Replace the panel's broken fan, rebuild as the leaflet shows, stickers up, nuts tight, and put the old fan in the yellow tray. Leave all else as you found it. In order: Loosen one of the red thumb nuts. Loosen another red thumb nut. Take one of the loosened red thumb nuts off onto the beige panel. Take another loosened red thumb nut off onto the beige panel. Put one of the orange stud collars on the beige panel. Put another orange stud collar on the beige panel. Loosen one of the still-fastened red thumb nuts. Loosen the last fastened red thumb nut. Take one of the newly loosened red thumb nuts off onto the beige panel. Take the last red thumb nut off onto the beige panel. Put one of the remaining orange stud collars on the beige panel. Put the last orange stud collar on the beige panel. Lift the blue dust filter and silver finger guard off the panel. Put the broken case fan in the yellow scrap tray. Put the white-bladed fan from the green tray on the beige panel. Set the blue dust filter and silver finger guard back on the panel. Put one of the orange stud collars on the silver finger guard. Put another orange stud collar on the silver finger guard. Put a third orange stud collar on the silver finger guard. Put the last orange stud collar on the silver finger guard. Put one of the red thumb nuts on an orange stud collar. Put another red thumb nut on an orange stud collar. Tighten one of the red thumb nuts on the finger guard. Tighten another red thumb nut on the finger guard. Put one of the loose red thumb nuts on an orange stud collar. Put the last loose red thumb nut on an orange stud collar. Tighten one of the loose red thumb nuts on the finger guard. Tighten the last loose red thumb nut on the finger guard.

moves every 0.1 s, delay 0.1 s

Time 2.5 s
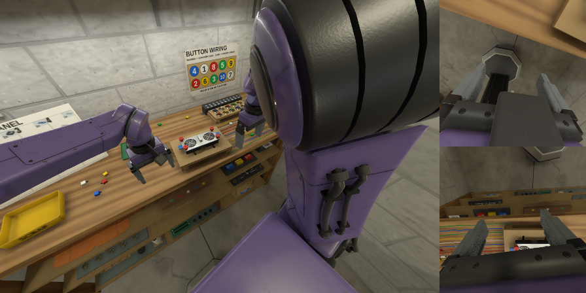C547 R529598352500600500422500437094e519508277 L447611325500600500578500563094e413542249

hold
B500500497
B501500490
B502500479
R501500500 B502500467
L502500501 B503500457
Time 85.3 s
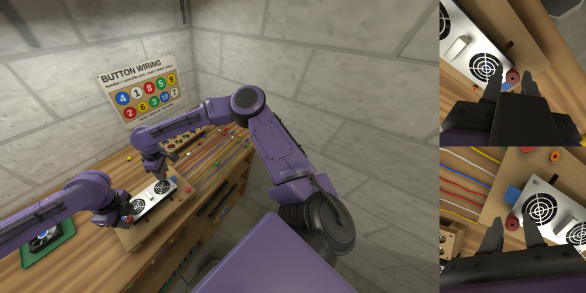C547 R441636339500600500474500404036e520552338 L424636294500600499473500404036e382569222

R500500500500566500500e493482490 L500500500501566500500e499518498
R500500500500562500500 L500500500500562500500
R500500500500543500500 L500501499500543500500
L500500500500521500500
L500500500
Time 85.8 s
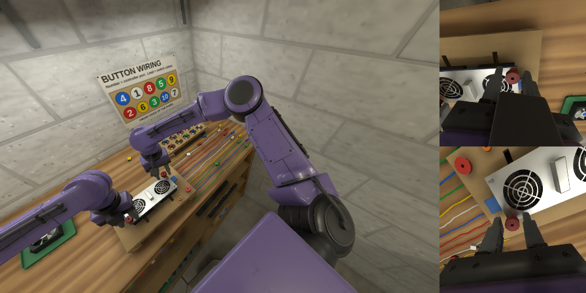C547 R441636339500600500413500451036e517546334 L424637294500600500413500451036e382574221

R501500500500501500464 L501500500500501500464
hold
L500500500
hold
R500500499500496500500 L500500500500496500500e500502500
R500500499500477500500 L500500500500477500500e500498500
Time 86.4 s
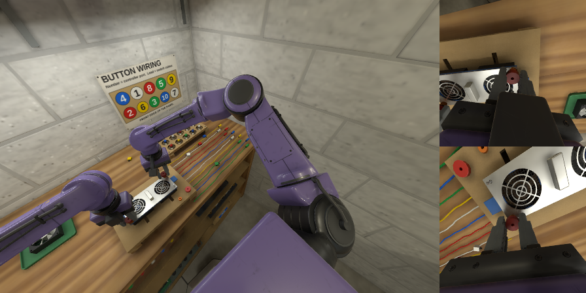C547 R441636339500600500412500452024e517546334 L424637294500600500413500452024e382574221

R500500499500455500500 L500500500500455500500
R500500499499440500500e509519512 L500500500500440500500e501485501
R500500499499435500500 L501500500500435500500
R500500499499434500500e508522512 L501500500500435500500e503484501
R500500499499433500500 L501500500500434500500
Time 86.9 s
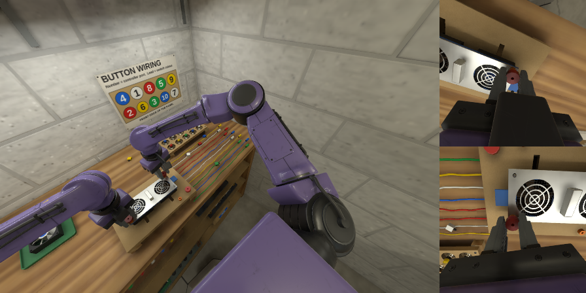C547 R441636339500600500468500405024e520553339 L423637294500600500469500405024e382568222

R500499499499433500500e507522509 L501500500500434500500e503483503
R500499499499433500500 L501500501500434500500
R500499499499434500500e505521507 L501500501500435500500e504483503
R500499499500434500500 L501500501500435500500
R500499499499434500500e504519505 L501500501500434500500e505484503
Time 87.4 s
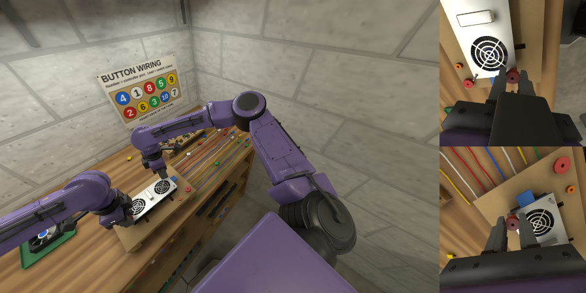C547 R441636339500600500556500417024e523560342 L424637294500600500557500418024e384561223

R500499499499433500500 L501500501500434500500
R500499499500433500500e502519504 L500500501500434500500e507482503
R500499499500433500500 L500500501500434500500
R500499499500433499500e501519502 L500500501500434500500e509480504
R500499499500433499500 L500500501500434500500
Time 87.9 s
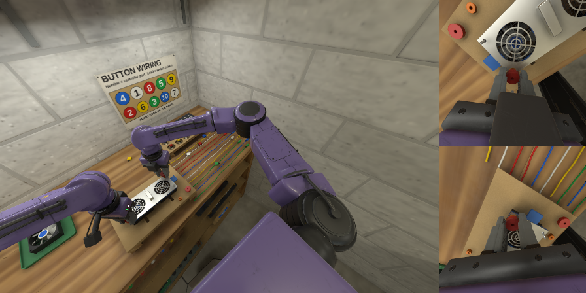C547 R441636339500600500599500516024e524569344 L424637294500600500599500516024e387551224

R500499499500434499500 L500500501500435500500e512479505
R500499499500434500500 L500500501500435500500e513478505
R500499499500434500500 L500500501500434500500e514479506
R500499499500433500500 L500500501500434500500
R500499499500433499500e499517499 L500500501500434500500e518477507
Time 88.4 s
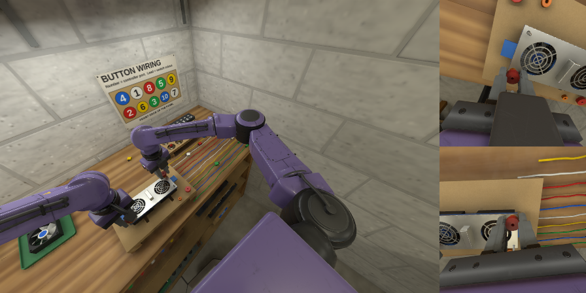C547 R441636339500600500548500588024e525575344 L424636294500600500547500588024e392543226

R500499499500437499500 L500500501500438500500
R500499499500456500500 L499500501500457500500
R499499499500478500500 L499500500500479500500
hold
hold
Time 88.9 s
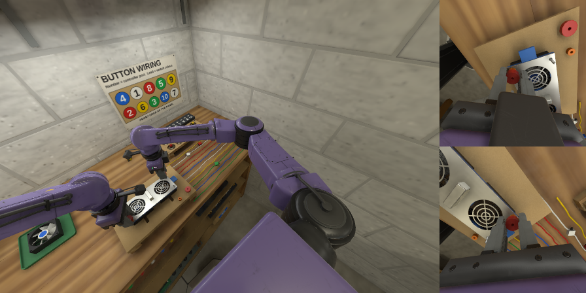C547 R441636339500600500471500596024e525581344 L423637294500600500471500596024e399535228

hold
R500499499500500500512 L500500500500500500512
hold
R500499500 L500500500
hold
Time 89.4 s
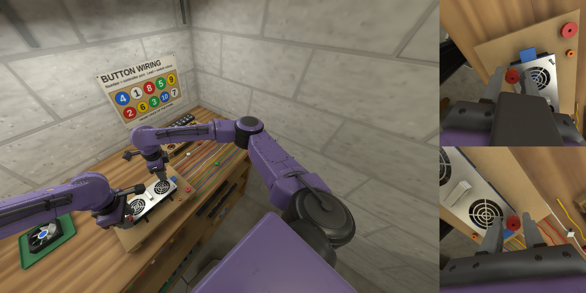C547 R441636339500600500470500595036e525581344 L424637294500600500469500595036e399535228

R500500501500511500500 L500500500500512500500e494507498
R500500500500532500500 L500500500500533500500
R500500500500550500500e500490500 L500500500500550500500e483520494
R500500499500559500500 L500500500500559500500
R500500500500561500500e500488500 L500500500500561500500e482523494
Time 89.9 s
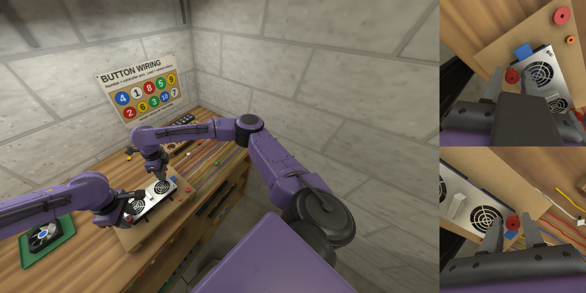C547 R441636339500600500511500599036e525577344 L424636294500600500511500599036e394540227

R500500500500561500500 L500500500500562500500
R500500500500561500500e499486499 L500500500500561500500e485523495
R500500500500561500500 L500500500500561500500
R500500500500562500500e499486499 L500500500500561500500e488522495
R500499500500562500500 L500500500500562500500
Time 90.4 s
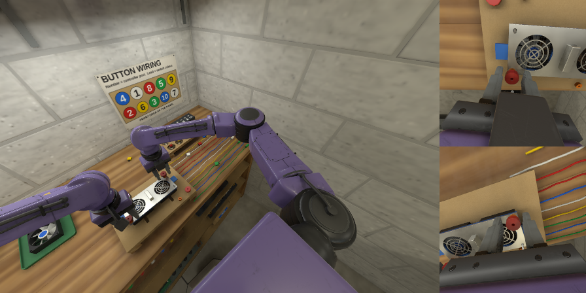C547 R441636339500600500582500557036e524572344 L424637294500600500582500557036e389548225

R500499500500562500500e498486498 L500500500500561500500e491521496
R500499500500561500500 L500500500500561500500
R500500500500561500500 L500500499500561500500e492521496
R500500500500561500500e497483496 L500500499501562500500
R500500500500562500500 L500500499501562500500
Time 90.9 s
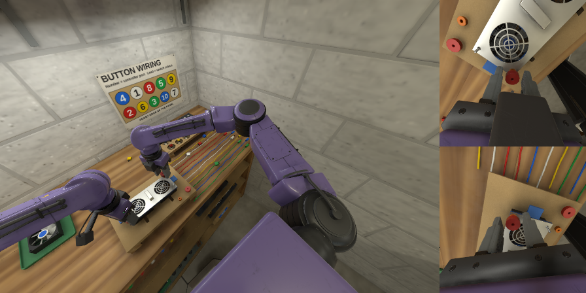C547 R441636339500600500590500456036e523563342 L424636294500600500590499456036e384559223

R500500499500562500500e496484495 L500500500500561500500
R500499499500561500500 L500500500500561501500
R501500500500561500500e496485495 L500500500500561501500e497517498
R501499501500550500500 L500500500500550500500
R500500500500530500500 L500501500500530500500
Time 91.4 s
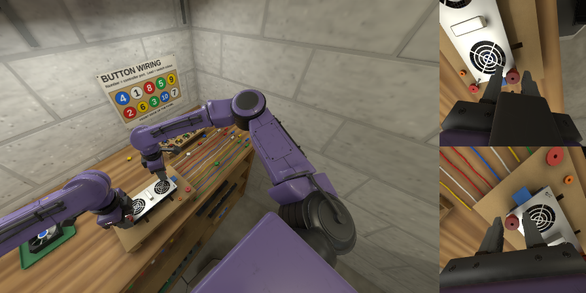C547 R441636339500600500525500403036e522557340 L424636294500600500525500403036e383564222

hold
hold
R500499500499500500464 L501499500500500500464
hold
L500500500
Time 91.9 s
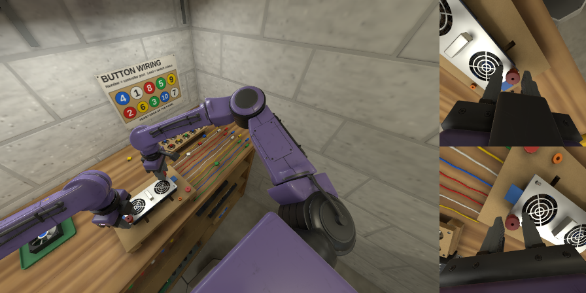C547 R441636339500600500499500400024e521555339 L424636294500600500499500400030e382567222

hold
R500500499500488500500 L500500500500488500500
R500500499500468500500e503510504 L500500500500468500500e501493501
R500500499500450500500 L500500500500450500500
R500500499500441500500e506518507 L500500500500441500500e504484502
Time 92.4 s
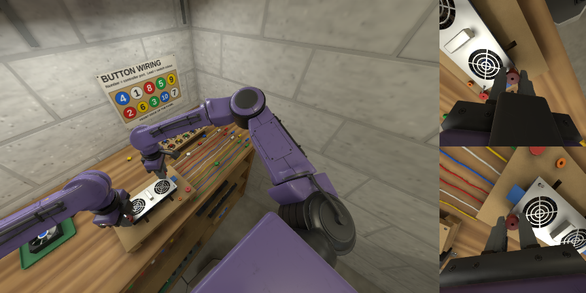C547 R441636339500600500513500401024e521556340 L424636294500600500514500401023e383566222

R500500499500438500500 L500500500500439500500e504483502
R500499499500437500500 L500500500500438500500
R500499500500437500500e504517505 L500500500500438500500e505483502
R500499500500438500500 L500500500500438500500
R500499500500438500500e503518504 L500500500500439500500e507483503
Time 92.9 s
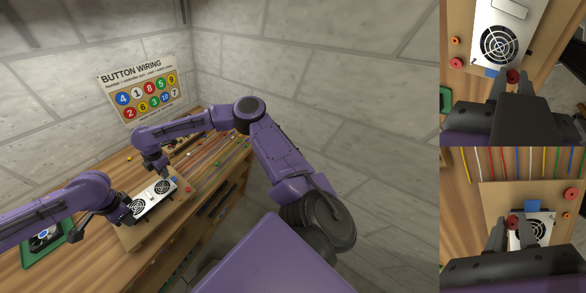C547 R441636339500600500588500452024e523564342 L424637294500600500588500453023e385558223

R500499500500438500500 L500500500500439500500
R499499500500438500500e502517502 L500500500500439500500e508482503
R499499500500439500500 L500500500500438500500
R499499500500439500500e501516501 L500500500500438500500e510481504
R499499500500439500500 L500500500500439500500
